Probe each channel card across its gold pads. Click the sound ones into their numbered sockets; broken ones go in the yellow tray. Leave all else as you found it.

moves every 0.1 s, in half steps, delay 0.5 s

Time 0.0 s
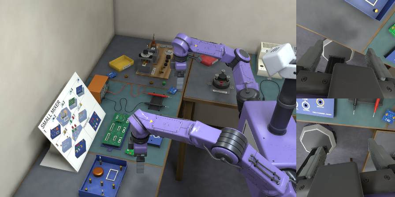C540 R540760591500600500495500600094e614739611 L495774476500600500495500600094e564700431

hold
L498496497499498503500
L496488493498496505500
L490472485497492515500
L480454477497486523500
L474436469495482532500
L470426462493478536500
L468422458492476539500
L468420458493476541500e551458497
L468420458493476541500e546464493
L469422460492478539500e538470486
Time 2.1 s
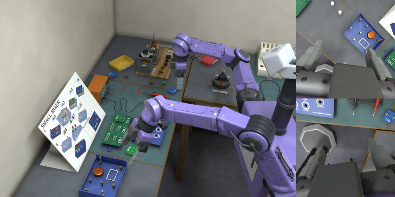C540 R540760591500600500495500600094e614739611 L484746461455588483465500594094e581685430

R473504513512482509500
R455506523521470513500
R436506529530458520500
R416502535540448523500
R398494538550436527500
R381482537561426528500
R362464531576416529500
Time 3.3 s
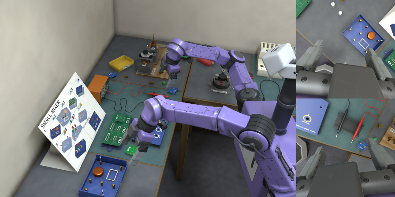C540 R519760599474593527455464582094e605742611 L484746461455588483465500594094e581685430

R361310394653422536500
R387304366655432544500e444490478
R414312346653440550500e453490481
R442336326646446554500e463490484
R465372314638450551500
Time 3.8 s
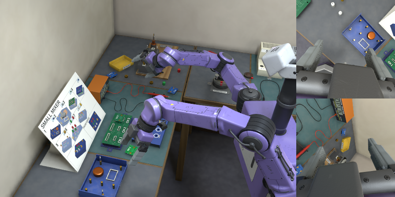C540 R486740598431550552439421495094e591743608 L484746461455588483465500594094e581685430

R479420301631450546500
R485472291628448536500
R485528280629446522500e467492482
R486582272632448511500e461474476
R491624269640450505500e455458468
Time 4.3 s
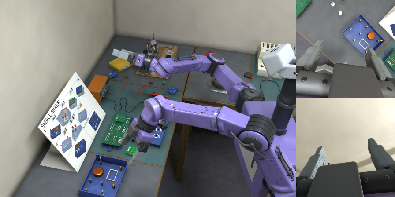C540 R466704571407476528482465408094e581741604 L484746461455588483465500594094e581685430

R498658282645450502500
R507678311651452503500
R515686359651454503500
R519684419647458505500e472402445
R518670479643462505500e485396444
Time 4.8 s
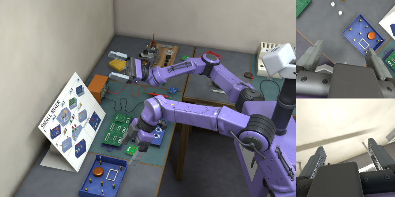C540 R463703528416461462515549414094e573738599 L484746461455588483465500594094e581685430

R515648535635466505500e497398445
R511620581630470503500e507402446
R508592617622474501500e515408448
R505560641613480497500e521414452
R506532655602484494500e525422454
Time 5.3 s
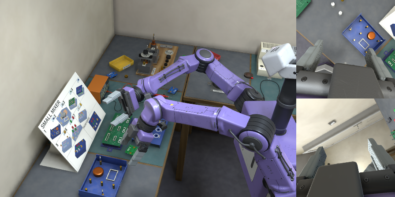C540 R465738496435520426526597504094e565723589 L484746461455588483465500594094e581685430

R510506657590490493500e527430458
R513490651580494492500e529440461
R515476638569496492500e527448467
R517470621557498491500e523458471
R514468600544500492500e520466478
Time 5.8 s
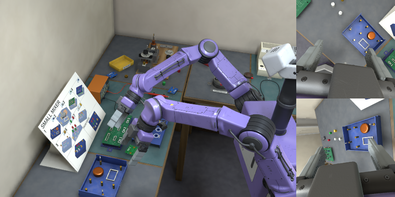C540 R467760514447572456514559579094e568705580 L484746461455588483465500594094e581685430

R513474573533502493500
R507482546520502496500
R504490523
hold
R501500502
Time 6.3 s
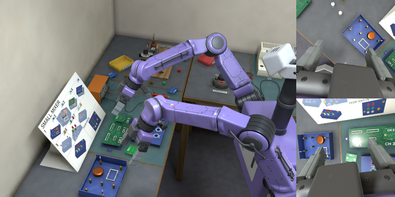C540 R469758541451587492512515598094e573696575 L484746461455588483465500594094e581685430

hold
hold
hold
hold
B499500495
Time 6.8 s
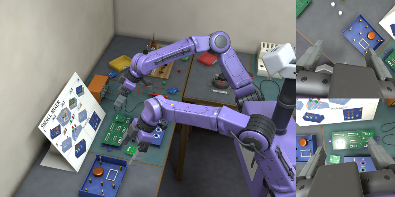C540 R470754551453588506513500599094e575693572 L484746461455588483465500594094e581685430

B497500487
B494500475
R505498504 L502498503 B491500464
B489500454
R505498504 L503498505 B486501445
B484501437
B483501430
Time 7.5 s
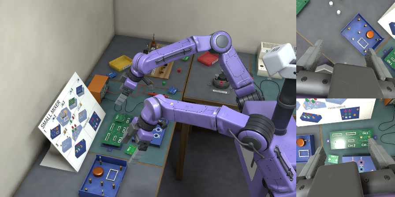C540 R473754556454588507516500599094e579693574 L484746466454588485468500595094e581685432

R504498503 B482501425
B480502420
B479502417
L503498501 B479502416
B480502416
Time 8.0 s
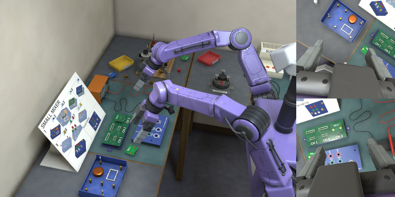C540 R500754587456588516535500594094e607693583 L492746496452588494488500599094e580685443

R501498497502502499500 B480502417
R499500498 L499500498500502500500 B480502420
B481502425
R499498498500500500500 B483501431
B485501438
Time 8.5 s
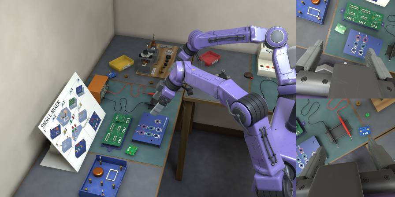C540 R549754620463588528561501579094e650693585 L515746536452588508518500598094e582685459

B486501445
B488501453
R496500497 L497500499 B491501463
L496500497 B494501474
L495502498500498500500 B497501485
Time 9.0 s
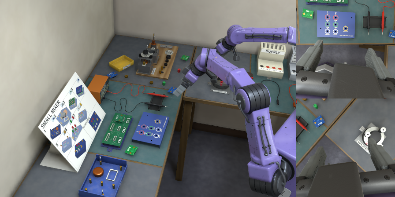C540 R598754636472588538580500560094e686693576 L543746564456587521543500590094e588685472

R493502499 L494502497
hold
hold
hold
hold
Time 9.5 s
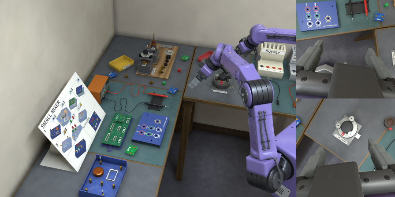C540 R622754639476588541587500550094e702693569 L559746574459587526554500584094e592685477

B501500500
B506500499
B515500497
B525500493
B534500489
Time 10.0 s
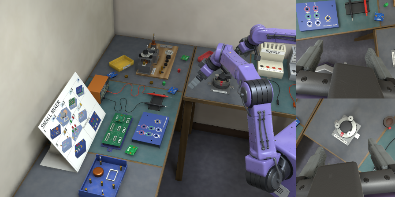C540 R621754639477588541587500550094e702693569 L558746574459587526553500585094e593685477

B542499486
B549499484
B556499484
B562499484
B567498483
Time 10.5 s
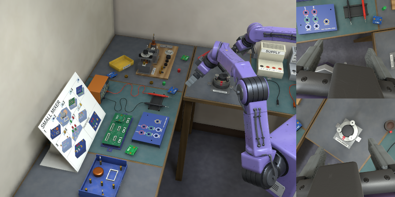C540 R616754646477588541587500549094e696693575 L553745581459587526554500584094e587685485

B570498482
B573498484
B574498485
B574498484
B573498485
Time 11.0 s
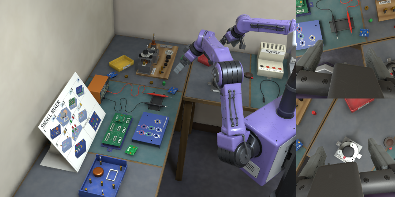C540 R607754671479588542589500545094e683693596 L540746609460587528558500581094e569685511

B571498486
B568498487
B563499488
B557499490
B550499490
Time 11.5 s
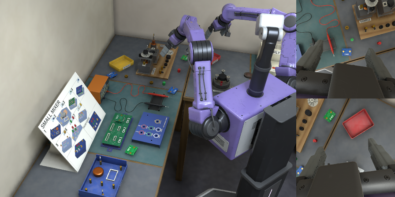C540 R596754704482588543592500539094e668693624 L526746646462588530563500578094e549685546

B543499490
B536499493
B527499496
B518499498
B508499500
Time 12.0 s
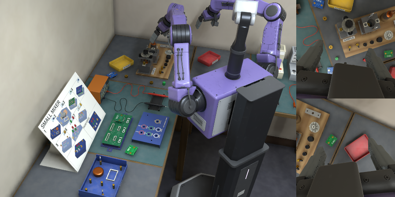C540 R588755731484588544594500535094e656693648 L515746677464588532567500575094e533685576

hold
hold
hold
hold
hold
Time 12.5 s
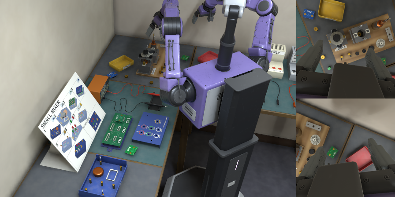C540 R584755743485589544594500533094e651693658 L510746690464588532568500574094e527685588

hold
hold
hold
R500508500e500508500 L500508500e500508500
R500524500e500524500 L500524500e500524500
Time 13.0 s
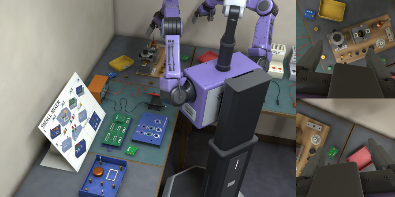C540 R585754742484588544594500533094e651693658 L511746689464587533568500574094e527685588

R500544500e500542500 L500544500e500542500
R500558500e500554500 L500558500e500554500
R500564500e500558500 L500564500e501558502
R500560500e500558500 L500562500e500558500
R500548500e500554500 L500548500e499554498
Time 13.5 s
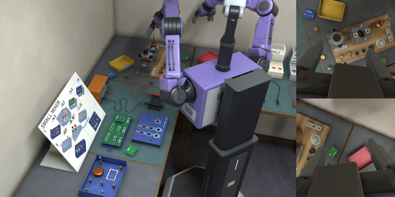C540 R585755742484588544594500533094e651693658 L511746689464587533568500573094e527685588

R500528500e500538500 L500528500e499538498
hold
hold
hold
hold
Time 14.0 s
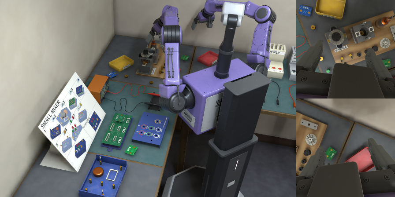C540 R585767742485588544594500533094e651705658 L511759689464587533568500573094e527697588

hold
R496506497499496498500 L486504496499500498500
R493512495496492497497 L471508493495500496495
R483524489492484493500 L440512487490502490500
R476534486488478491495 L414518481485502485494
R468546483486472487500 L392524478482504480500
R464550481485468485500 L378526474479504479496
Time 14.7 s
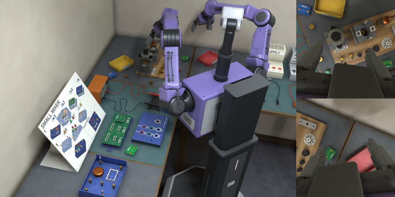C540 R585769742484588544594500533094e651707658 L511760689464587533568500573094e527699588

R463552479482464485500 L375526473479504479500
R464552477482464485495 L374526471479504479496
R465554478482464485500 L377530472479502479500
R465554478482464485500 L381536475479504479500e421564523
R463554479482464485500 L391550476480502481500e430570527
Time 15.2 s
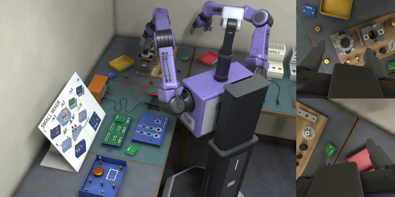C540 R581774740484592536589497545089e648711662 L497763686472593526569500572082e514702589

R465554478481462486496 L401564477482502485500
R465554478482462485500 L413580480486502487500
R467552477483464486497 L427594484487502489500
R467552477483464486500 L437608485490502490500
R465552478483466486500 L445616487491502491500
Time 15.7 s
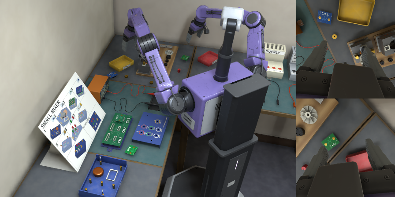C540 R574785735488597521575495566084e640717668 L472769680487598513571500570078e497713592

R470556483484470488500 L455618489492502493500
R476556486487476489500e461546517 L463610491
R488552491 L476590495496500497500
R495542496496492497500 L489564497
R499526498 L497536499
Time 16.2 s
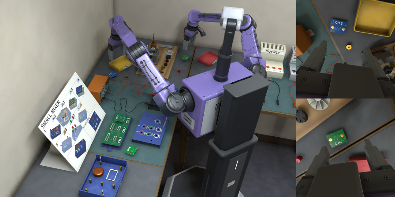C540 R568795731494599508557497582077e632723672 L457784677496600504572500569078e490724597

R500512500
hold
hold
hold
R504506491500500500489 L506508494500500500484
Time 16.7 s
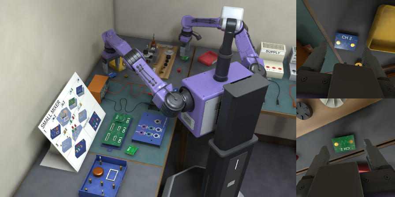C540 R563806729500600500543500590077e625731675 L450806675500600500572500569078e486736601

R507514484 L513516490
R507526484 L512528489
R506534490 L508534493
R503534496 L503534496
R500530500 L500530500
R500518500 L500518500
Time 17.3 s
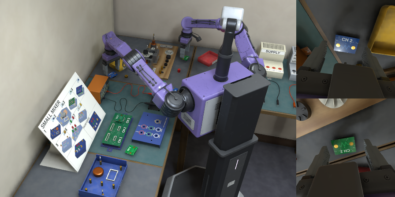C540 R563807728500600500543501590066e626731675 L451807675500600500572500569062e486736600

hold
R500502500502500499500
hold
R500500500
hold
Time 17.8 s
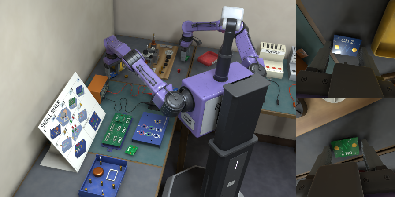C540 R564813727500600499543501590066e626733676 L452813674500600500572500569062e485736600

R500498500500500500478 L500500500500502500482
hold
R500500500
L500500500500500500500
hold
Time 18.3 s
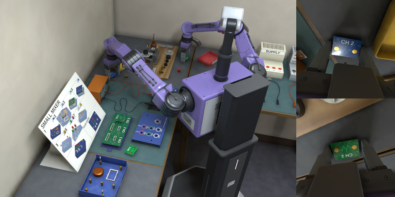C540 R564814727500600500543500590066e626733676 L452814674500600500572500569062e485737600

hold
R500486500 L500490500
R499468498 L501478497
R499440494500498500500 L503458494
R499422482500494500500 L508446486e495464475
R500424454500484500500 L518448467
R499438425500472500500e543452478 L531456449500502500500
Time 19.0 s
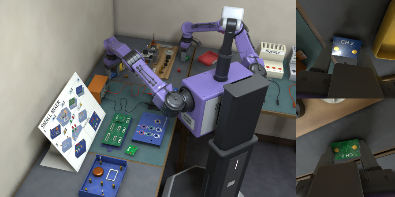C540 R564814727500600500543500590054e626733676 L452814674500600500573500569054e485737600

R498458394500462500500e551452476 L542468431
R498472373497456499500e553456475 L548476421500504500500
R497480360497452499500e550458475 L549480415499504498500
R497484355497450499500e544462476 L551482415499504498500
R497486355500448500500e539466476 L551482415499504498500
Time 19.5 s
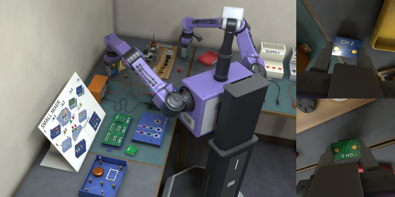C540 R564802723500600500538500592054e629725673 L453806671500600500573500569054e484728594

R497486355500448500500e530472476 L551482415
R497486355500448500500e524474477 L551482415499504498500
R496484353497448499500e516476480 L551482415
R495484356497448499500e510478481 L549482415497504499500
R495486356497448499500e501478481 L549482415
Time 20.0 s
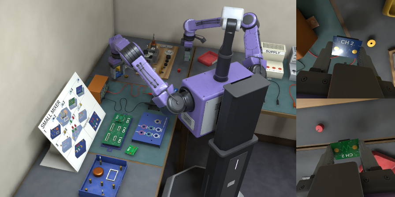C540 R564797697500600500508500600054e639716668 L463801656500600500574500567054e484713579

R498486357497450499500e494480481 L549482415498504501500
R497486360497450499500e488480482 L549482415
R498488377498450501500e486486487 L549482415500504500500
R497492403498450501500e485494494 L551482415497504499500e485506403
R498494439498452501500e490504503 L548484418496504497500e428564387
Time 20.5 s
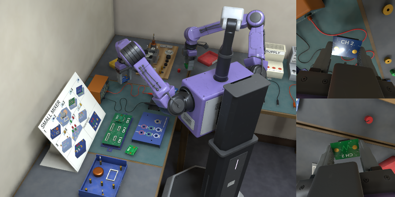C540 R563794669500600501473499596054e643711663 L473798639500600500576500565054e486704563

R499498469499456498500e494512510 L545486425e388616386
R498498488499446498500 L536486432500502500500e388640397
R498500497500430500500 L532486439e411636419
R500500500500406500500 L525486450501502502500e441610443
R503502501500384500500 L521490463e463580466
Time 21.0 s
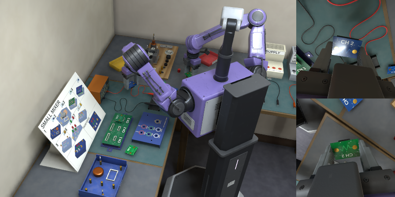C540 R563791646500600500444500583054e641708661 L482794623500600501578500563054e489700549

R503500501500368500500 L511494478e481546483
R498500501500360500500 Le492522493
R498500501500360500500
R500500500500368500500
R500500500500396500500
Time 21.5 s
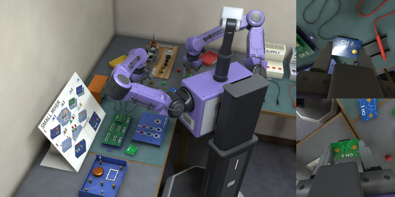C540 R563791641500600500411500545054e640715666 L492791609500600501579499561054e469727528

hold
R500500500500472500500
hold
hold
hold
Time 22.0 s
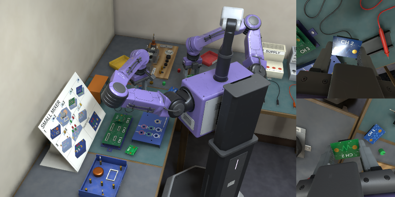C540 R563791641500600500411500455054e640725673 L492791607500600500579500561054e468730527

hold
hold
B499500504
B497500513
R500500500 B495500525
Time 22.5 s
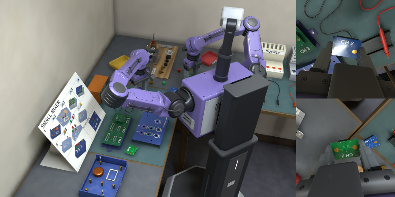C540 R563791641500600500421500439054e640727674 L492791607500600500579500561054e468730527

B492500537
L500498496 B490500548
R499500498 B488499557
B487499564
L501500497 B485499570
B485499574
B485499577
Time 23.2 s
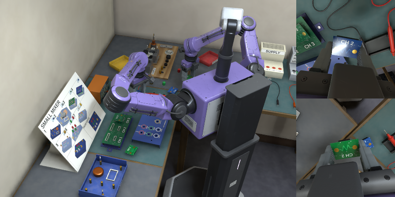C540 R557791637500600500427500432054e629727676 L490791596500600500573500568054e475730511

B485499578
R500500500498498501500 Le497504499 B485499576
B486499571
B488499564
R501500502500500500500 B490499556
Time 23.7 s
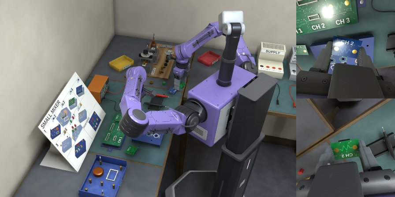C540 R545791619500600500446500416054e603727675 L490791562500600500554500584054e497730475

B492499546
L499500503 B494499536
B496499524
hold
R499500503 L497500504
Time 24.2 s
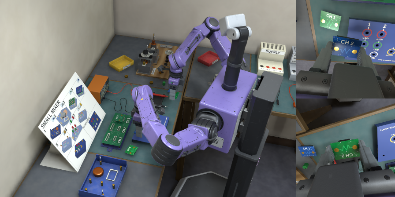C540 R537791598500600500471500404054e580727669 L499791530500600500530500595054e526731448

hold
L499500503
hold
R502498499
hold
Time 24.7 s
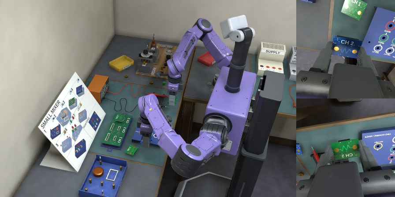C540 R535791591500600500479500402054e574727666 L503791520500600500522500598054e535730443

hold
hold
R500512500 L500512500 B500500500
R500526500 L501526502e489520497
R501554502500502500500 L504554503500502500500e478542494
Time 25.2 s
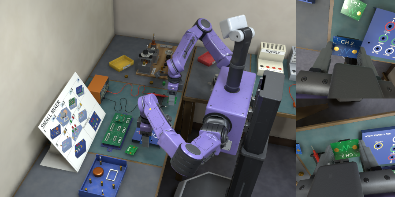C540 R535791591500600500479500402054e573727666 L503791520500600500522500598054e535730443

R501578502500504500500 L502576503e471558493
R502590503 L502590503500502500500e468566495
R501588502 L501590502e475558496
R503574501 L503576501e483540498
R503558501 L502558499e489524501
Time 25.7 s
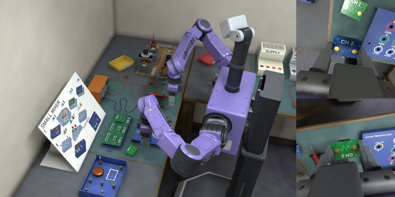C540 R535794592500600500479500402054e572728666 L503794520500600500522500598054e534732442

R502540499 L503538501e492512502
R500526500 L500524500
L500514500
L500506500
hold
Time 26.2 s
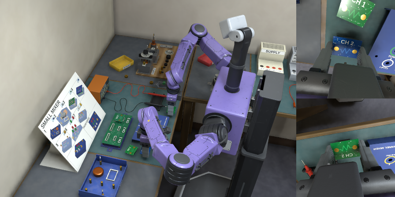C540 R535810592501600500477500403054e569735667 L503810520500600500523500597054e529741442

hold
R500500500
hold
R500500500500500500510 L500500500500500500512
R500500500500500500508
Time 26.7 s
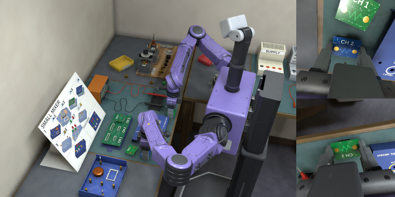C540 R535814592500600500477500403054e567738667 L503814520500600500523500597054e528743442

hold
hold
hold
hold
R500480500 L500480500
R501460506500502500500 L502462503
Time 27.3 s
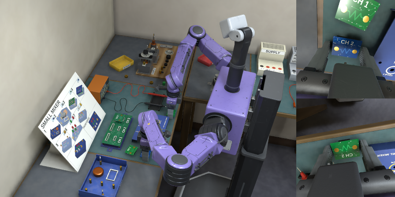C540 R535814592500600500477500403062e567738667 L503814520500600500523500597066e528743442

R504446528500506500500 L505448525498500492500
R507446558500510500500e564486540 L510446551496500484496
R511460594500514500500e590502560 L515458585493500474500
R512474621500518500503e610518570 L522474614491500468497
R514484636500522500500e620528568 L526484630491500464500
R516488640500522500500e624536559 L529490635492500461497
R516488640500524500500e623540548 L529490635492500461500
R517490637502522499506e614544537 L530490637492500461497
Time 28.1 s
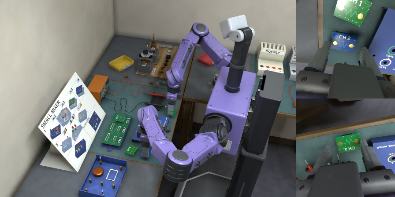C540 R536806597500600500474500403062e576735672 L504806524505600499523500597062e525733449

R515498626502520499500 L528490638492500461500
R513508610502518499505 L528490638492500461500e464528648
R508522576 L527490636494500460500e473538645
R504530541 L526488634494500460495e481550643
R502526515 L525488632492500461500e494556645
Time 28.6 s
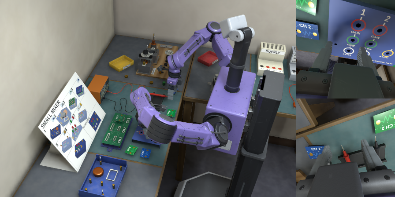C540 R538803621500600499462499408065e595740682 L508803547527596492523501597056e513722474

R500516504 L525486632492500461497e505566644
L524488629491500464500e517576642
L521488621492500465500
L517492596493500472500
L511494569496498480500
